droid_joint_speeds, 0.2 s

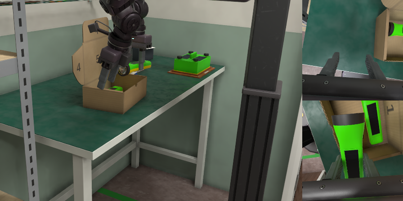R joints 79 23 -110 105 -69 -17 92, 360 -56 130, 0 0 -100, 98 -18 0, 41. L joints 46 77 -88 132 -40 -43 122, 335 227 145, 34 -8 -94, -1 -100 8, 56. Torso joints 856. Base. Camera -151 1157 458, 32 -89 -33, -93 -36 4

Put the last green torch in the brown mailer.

[-0.03, -0.71, -0.01, -0.59, 0.04, 0.13, -0.47, 0.68, 0.02, 0.01, 0.02, 0.03, -0.06, 0.00, 0.05, 0.49, -0.010, 0.000, 0.000, 0.00]
